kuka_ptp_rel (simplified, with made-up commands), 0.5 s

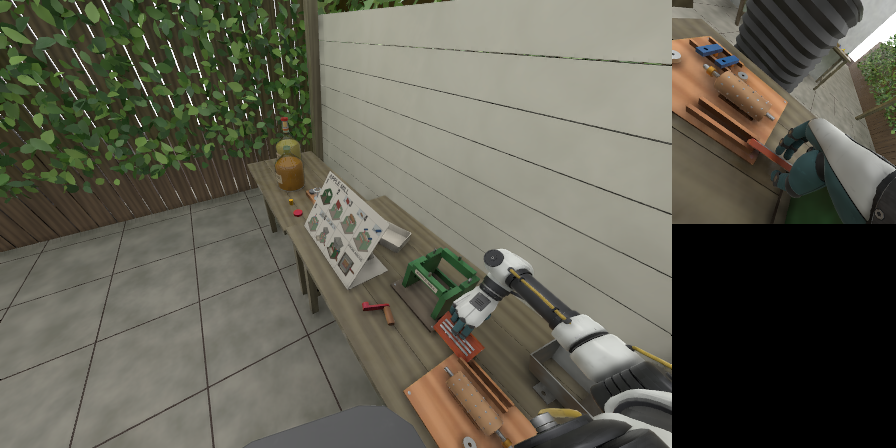R joints -2 59 85 94 -98 -109, 282 -470 842, 0 0 -100, -28 96 0, 22, tips 15 28 125, 24 65 126, 6 66 125, -10 40 66, -22 39 60. Torso joints 399. Base. Head -15 40. Camera 78 -28 1511, 74 -19 -65, -26 -97 0

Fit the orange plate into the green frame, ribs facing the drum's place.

PTP_REL {A1 -2.91, A2 1.51, A3 4.38, A4 1.94, A5 2.65, A6 2.72}
GRIP(19.1)
SET_thumb({thumb_x 0.1, thumb_y 0.4, thumb_z 0.0})
SET_index({index_x -0.5, index_y -0.9, index_z -0.4})
